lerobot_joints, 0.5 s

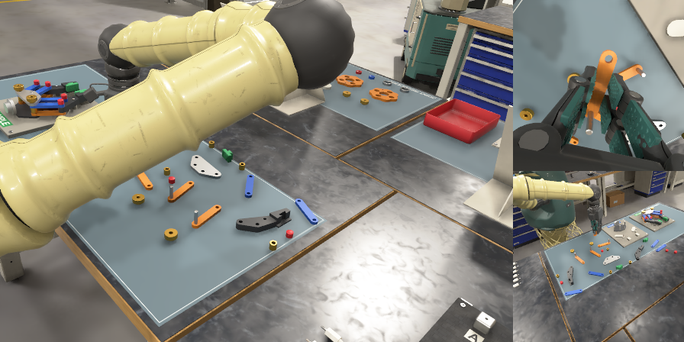R joints 130 49 52 125 -71 -72 -28, 592 -196 116, -1 -1 -100, 100 4 -1, 17. Torso joints 562. Base. Camera -188 -677 648, 82 19 -54, 28 -95 9
{"j1.pos": 130.1, "j2.pos": 48.5, "j3.pos": 52.2, "j4.pos": 124.7, "j5.pos": -71.4, "j6.pos": -72.4, "j7.pos": -28.1, "grip.pos": 15, "t1.pos": 561.7, "forward.pos": 0.0, "left.pos": 0.0, "turn_left.pos": 0.0}

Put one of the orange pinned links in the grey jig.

{"j1.pos": 122.5, "j2.pos": 34.6, "j3.pos": 59.5, "j4.pos": 114.3, "j5.pos": -69.1, "j6.pos": -70.6, "j7.pos": -50.0, "grip.pos": 0, "t1.pos": 561.4, "forward.pos": 0.0, "left.pos": 0.0, "turn_left.pos": 0.0}
